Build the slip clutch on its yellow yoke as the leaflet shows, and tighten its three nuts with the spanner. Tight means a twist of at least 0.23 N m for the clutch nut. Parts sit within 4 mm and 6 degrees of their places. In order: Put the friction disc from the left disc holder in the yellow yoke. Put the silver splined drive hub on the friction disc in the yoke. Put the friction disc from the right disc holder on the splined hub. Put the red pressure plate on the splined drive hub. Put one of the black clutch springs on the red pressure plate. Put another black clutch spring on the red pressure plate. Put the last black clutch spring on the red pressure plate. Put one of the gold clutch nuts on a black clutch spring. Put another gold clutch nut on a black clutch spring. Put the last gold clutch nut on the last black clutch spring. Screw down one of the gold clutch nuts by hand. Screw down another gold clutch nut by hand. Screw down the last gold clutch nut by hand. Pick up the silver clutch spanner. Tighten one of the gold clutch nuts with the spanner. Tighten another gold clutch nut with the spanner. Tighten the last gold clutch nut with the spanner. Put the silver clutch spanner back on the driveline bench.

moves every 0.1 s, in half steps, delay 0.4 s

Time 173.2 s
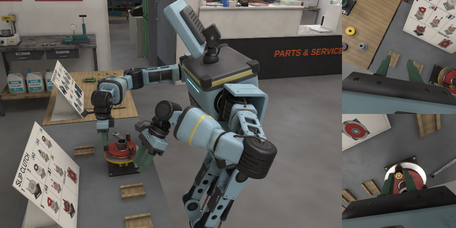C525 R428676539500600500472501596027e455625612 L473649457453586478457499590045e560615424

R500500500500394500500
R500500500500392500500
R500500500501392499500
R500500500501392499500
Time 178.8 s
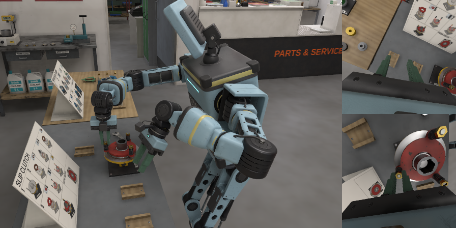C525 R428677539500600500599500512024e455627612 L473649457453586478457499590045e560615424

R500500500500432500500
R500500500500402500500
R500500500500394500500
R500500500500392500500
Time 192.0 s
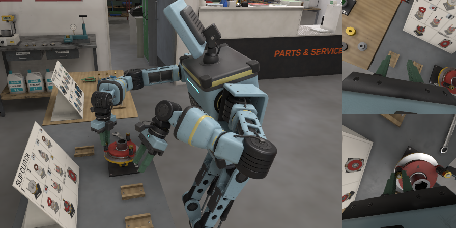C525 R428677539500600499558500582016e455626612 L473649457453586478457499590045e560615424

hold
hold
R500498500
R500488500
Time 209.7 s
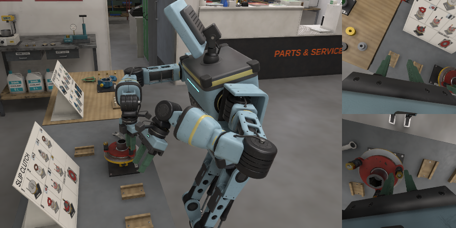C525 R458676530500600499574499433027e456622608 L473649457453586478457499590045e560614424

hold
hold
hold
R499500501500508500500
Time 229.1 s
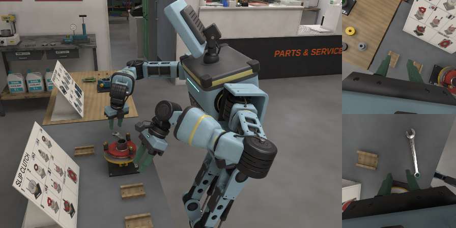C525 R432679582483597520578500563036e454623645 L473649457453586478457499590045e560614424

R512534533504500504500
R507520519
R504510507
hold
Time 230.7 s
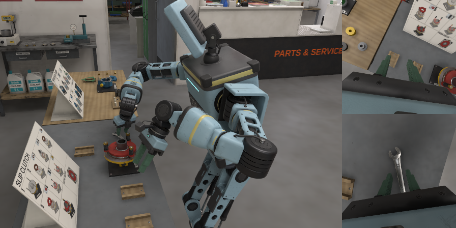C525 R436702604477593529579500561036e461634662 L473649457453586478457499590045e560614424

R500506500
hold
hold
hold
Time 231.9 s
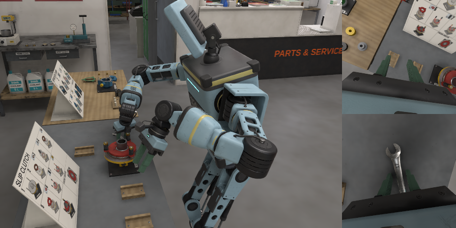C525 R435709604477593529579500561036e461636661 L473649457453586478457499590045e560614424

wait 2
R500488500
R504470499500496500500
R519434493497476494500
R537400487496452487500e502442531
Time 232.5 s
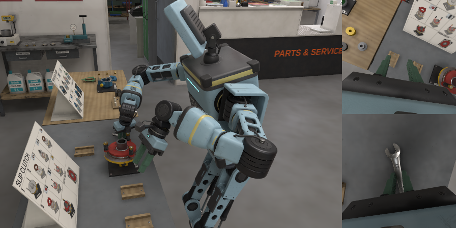C525 R435709604477593529579500561018e461636661 L473649457453586478457499590045e560614424

R550388477493436484500e505434531
R558392468493430484500e506442524
R562398458495424489500e502448511
R568406450495418491500e497452500
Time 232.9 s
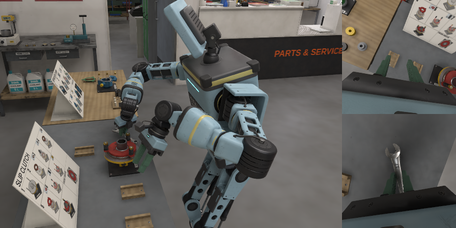C525 R439695603476594523567499574018e461629665 L473649457453586478457499590045e560614424

R574416436493414496500e492460486
R576428423493414498500e484466466
R576452406491414503500e476474440
R570480393493418507500e470490421
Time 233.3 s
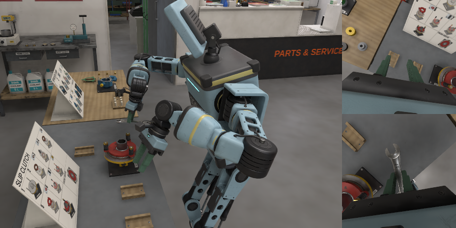C525 R453673594476597505516499599018e462617668 L473649457454586478457499590045e560615424

R551514388493422510500e473512413
R531542391491428511500e478530419
R512556417493444510500e486540444
R499552443494462508500e494536467
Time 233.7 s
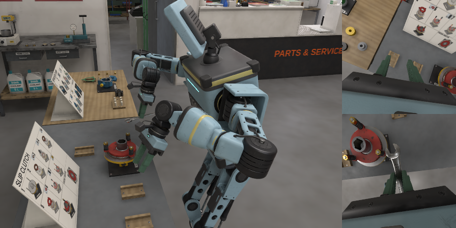C525 R467663578476596487462503592018e459612661 L474649457454586478457499590045e560615424

R493536466496478507500
R493522481498488504500
R495510489
R493504487
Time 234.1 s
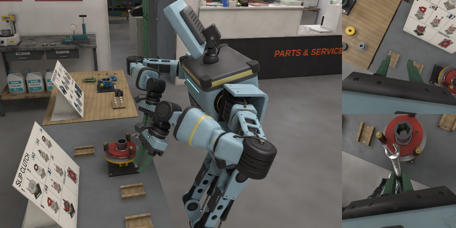C525 R472672556478593471422501563018e454619643 L473649457453586478457499590045e560615424

R495500486
R496500487
R497500491
hold
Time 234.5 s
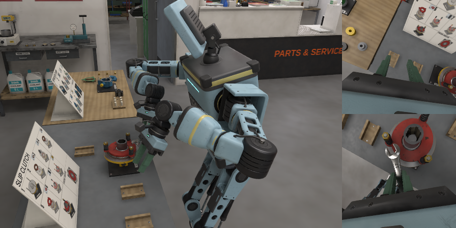C525 R470676553478593469419500558018e453621641 L473649457453586478457499590045e560614424

hold
hold
hold
hold
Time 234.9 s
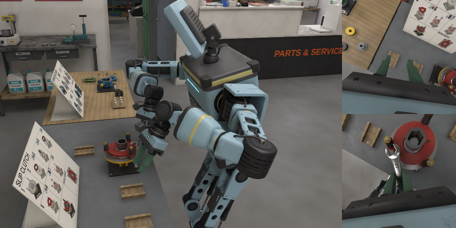C525 R470676551478593469419500559018e453621639 L473649457453586478457499590045e560614424

hold
R497498500
R493496498
R493496496
R496498493
R499500493
R497500491
R495500489
R495500486
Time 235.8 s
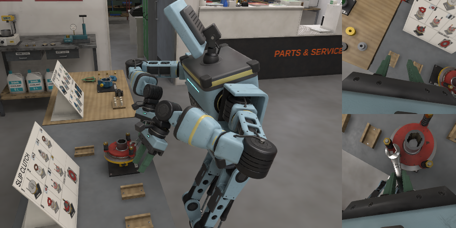C525 R469675550478593469419500559018e453621639 L473649457453586478457499590045e560614424

R495498483
R491498481
R493500484
R495500491
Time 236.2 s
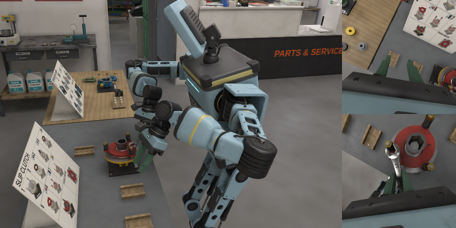C525 R468675548478593470419500558018e453621637 L473649457453586478457499590045e560614424

hold
hold
R497498500
hold
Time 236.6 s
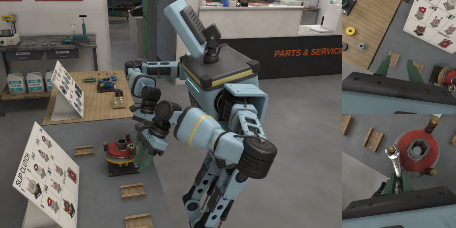C525 R467675545478593469419500558018e453621634 L473649457453586478457499590045e560614424

R499498499
R503500497499508501500
R506500495499518501500
R509500492500526500500
R510498490500530500500
R510498488500534500500e501496458
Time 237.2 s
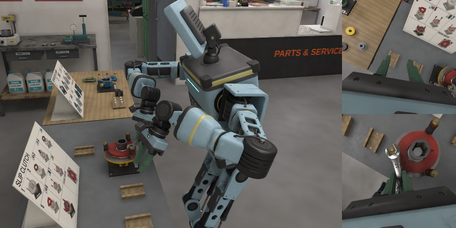C525 R467675544478593469419500558018e453621634 L473649457453586478457499590045e560614424

R512498486500536500500e503496453
R510500485500534500500e504500455
R508500485500534500500
R508500485500534500500
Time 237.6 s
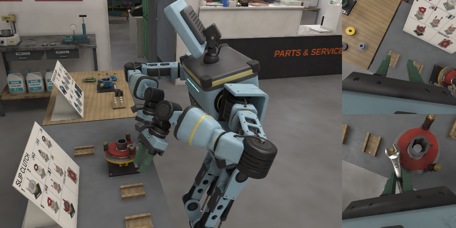C525 R469675543473593473430500571018e453622628 L474649457453586478457499590045e560614424

R506500483499534501500
R505500482499534501500
R505500482500534500500
R502500482500534500500
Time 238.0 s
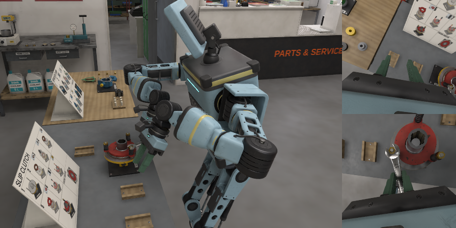C525 R472675540468593481450500586018e454622618 L474649457453586478457499590045e560614424

R502500482499534501500
R499500484499530501500e509494469
R498500489500522500500e506484478
R496500493500514500500e505480487
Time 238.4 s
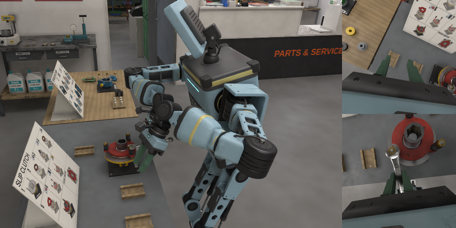C525 R474675536464593491475500597018e456623607 L474649457453586478457499590045e560614424

R496500496499510501500e503482492
hold
hold
hold
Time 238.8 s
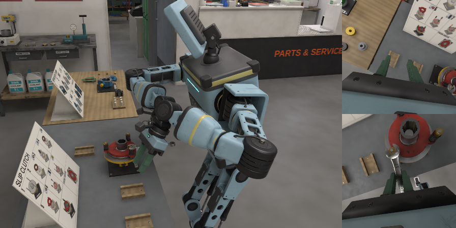C525 R475675533463593497492500600018e457622602 L474649457453586478457499590045e560614424

hold
R493500504499494501500
R495500510499486501500
R512500516
R529498519500496500500
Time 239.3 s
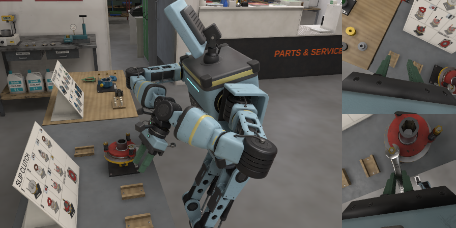C525 R475675532463593498495500600018e458620601 L474649457453586478457499590045e560614424

R533486518
R519472515503496497500e500460500
R477452508507476493500e494434528
R433438502512454489500e484454559
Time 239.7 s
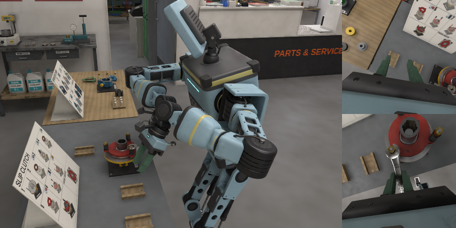C525 R477675535463593494488501599018e457620603 L473649457453586478457499590045e560614424

R409444506512440486500e481484576
R403464511512436486500
R403472514509434489500
R408478516505434490500
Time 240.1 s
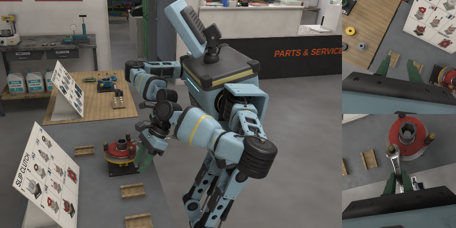C525 R473665536468594493471497596018e456611609 L474648457453586478457499590045e560614424

R409484517503432489500
R410490519502430490500
R412496520499430493500
R415498520497432494500
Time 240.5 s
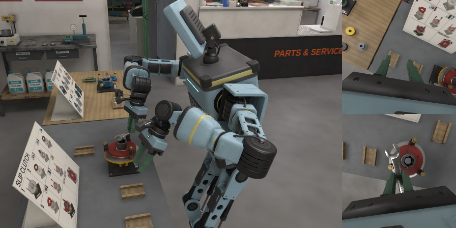C525 R455660539480597488434496575018e453610620 L473649457453586478457499590045e560615424

R413500522496432496500
R414506523493432496500
R414512526490434495500
R416516527489436497500
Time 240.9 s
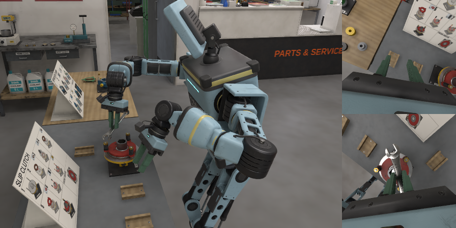C525 R435658543495598481406501533018e453613629 L473649457453586478457499590045e560615424

R427530530487442498500
R438540531486446500500
R451548533487450501500
R479552525489460502500
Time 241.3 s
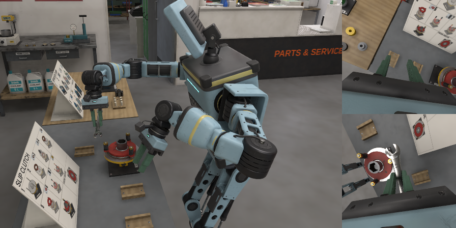C525 R415660550511596475403506478018e453618626 L473649457453586478457499590045e560615424

R505550517490470501500
R514534512494480500500
R513516505497488500500
R511506498
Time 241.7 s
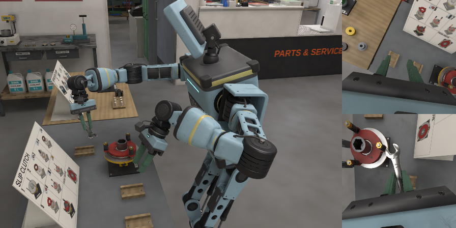C525 R405669556520594471415502447018e453621621 L473649457454586478457499590045e560615424

R513502493
R514500492
R513500493
hold
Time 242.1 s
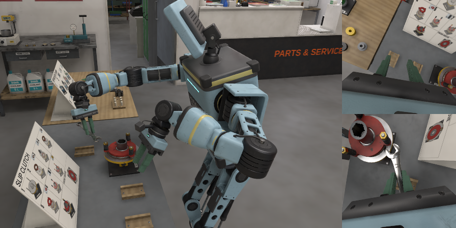C525 R408675557524593470423499437018e453627624 L473649457453586478457499590045e560615424

hold
hold
hold
hold
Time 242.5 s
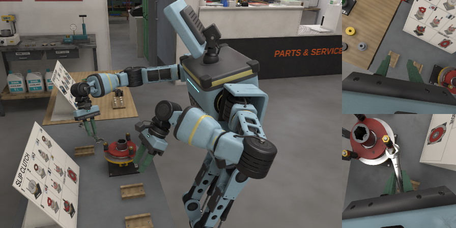C525 R410675556524593471423500437018e453627625 L473649457453586478457499590045e560615424

hold
R504498496
R510498493
R511500495
R507500496
R506500497
R509498495
R512498492
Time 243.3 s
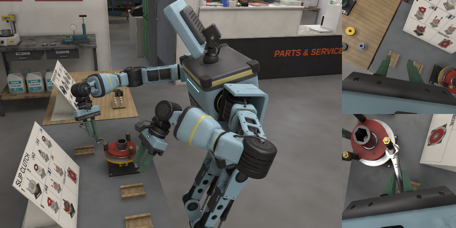C525 R411675555524593471423500437018e453627625 L473649457453586478457499590045e560615424

R513498490
R516500488
R516500488
R513498490500502500500
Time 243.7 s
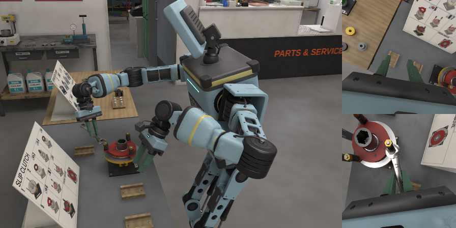C525 R413675554524593471423500437018e453627626 L473649457453586478457499590045e560615424

R509498492
R504500496
hold
hold
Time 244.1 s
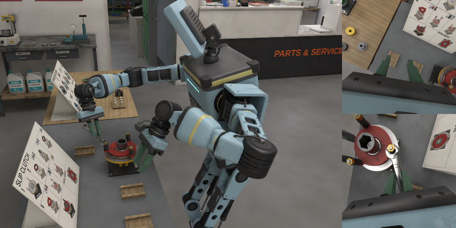C525 R416675552524593471423500436018e453628626 L473649457453586478457499590045e560615424

R504500502500508500500
R508500503500518500500
R513500505499526501500
R515500508499530499500
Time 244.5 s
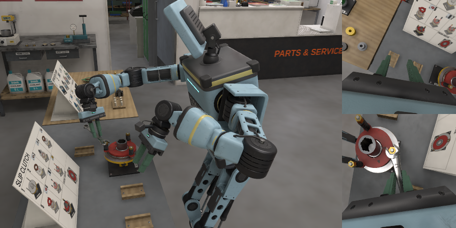C525 R417675551523593471422500437018e453628627 L473649457453586478457499590045e560615424

R517500506499534499500
R520500506499534499500
R518498505499534499500
R520498503499534499500
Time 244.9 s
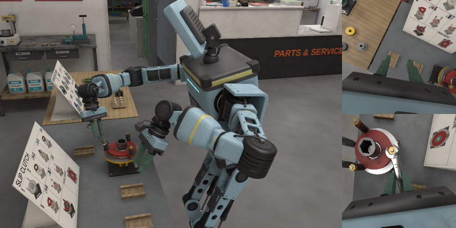C525 R418675553519593468416499446018e453629632 L473649457453586478457499590045e560615424

R521498502499534499500
R520498501499534499500
R521498499499534499500
R520498498499534499500
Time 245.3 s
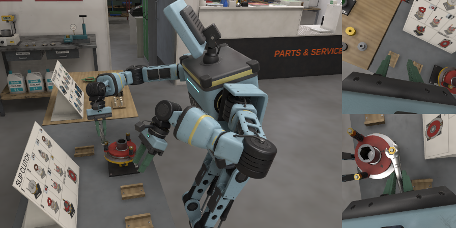C525 R422675555511593464405499468018e454630641 L473649457453586478457499590045e560615424

R520498498499534499500
R520498495499532499500
R517498495499526499500e501492507
R514498495499520499500
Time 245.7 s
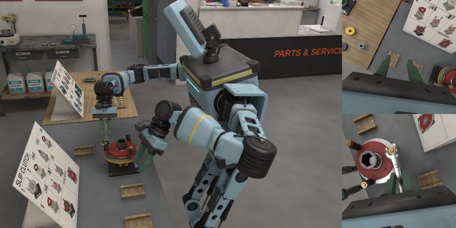C525 R426675556501593462400499496018e455630648 L473649457453586478457499590045e560615424

R509498495499514499500
R507498496499510499500
hold
hold
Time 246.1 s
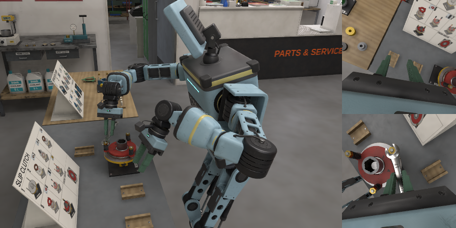C525 R429675556493593463401499517018e456629650 L473648457453586478457499590045e560614424

hold
R497498497499492499500
R492498500499486499500
R491498517499488501500
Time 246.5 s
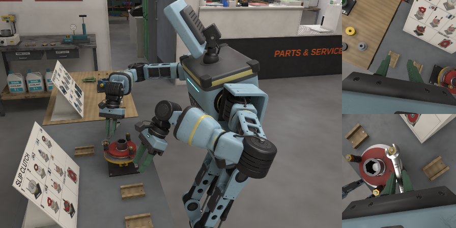C525 R430675556491593464402499522018e456628650 L473649457454586478457499590045e560614424

R492496535
R493486537
R495476527501494499500
R494478514507470502500
R491488505511444503500
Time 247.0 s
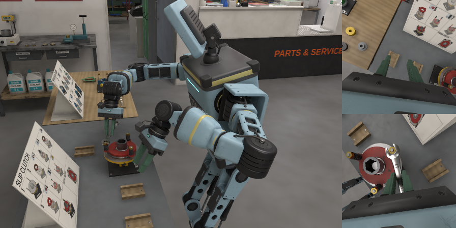C525 R429675558494592462401499515018e457629653 L473649457453586478457499590045e560614424

R490498501513426502500
R489502502511416500500
R491506503507410499500
R491508503502408496500
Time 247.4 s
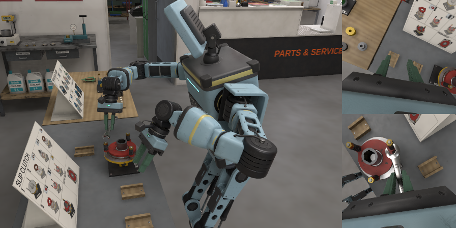C525 R428671563497593464400499506018e457627655 L473649457453586478457499590045e560614424

R491510503497412494500
R493510504496418493500
R494510503496434493500
R496508501495454494500
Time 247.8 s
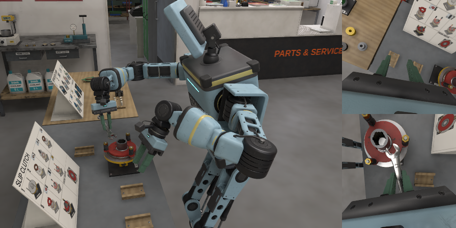C525 R426672563518595476420500440018e454626642 L473649457454586478457499590045e560614424

R499504501496472496500
R501502501499486499500
R506500500
R511500500
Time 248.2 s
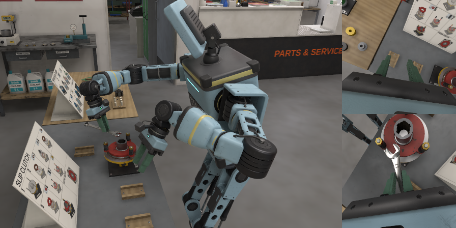C525 R424674564532594486459501409018e453627633 L473649457454586478457499590045e560614424

R514500500
R514500500499500499500
R508498500
hold
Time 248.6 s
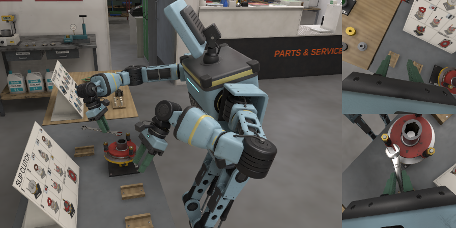C525 R425675564536593489472500404018e453627630 L473649457453586478457499590045e560614424

hold
hold
hold
hold
